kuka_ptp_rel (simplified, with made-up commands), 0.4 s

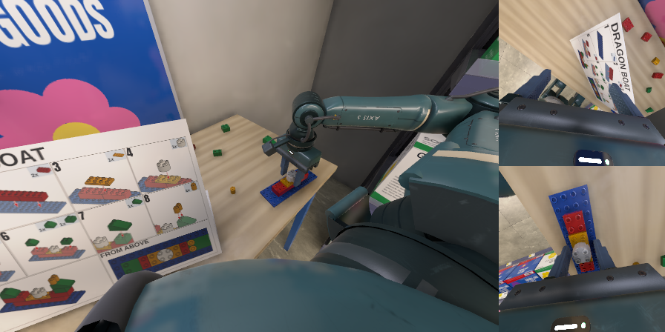R joints 108 85 -110 134 -91 88 -44, 309 -326 44, 0 -1 -100, 100 5 0, 44. L joints 152 50 -113 97 131 -112 87, 355 268 356, 0 1 -100, 65 -76 -1, 110. Torso joints 283. Base. Head -33 45. Camera 98 -44 414, 60 -39 -70, -54 -84 0

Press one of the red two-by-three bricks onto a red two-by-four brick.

R: PTP_REL {A1 2.84, A2 -1.40, A3 3.94, A4 -0.91, A5 5.21, A6 4.44, A7 -0.04}
R: GRIP(49.6)
L: PTP_REL {A1 -0.05, A2 0.01, A3 -0.03, A4 0.01, A5 -0.04, A6 0.05, A7 -0.03}
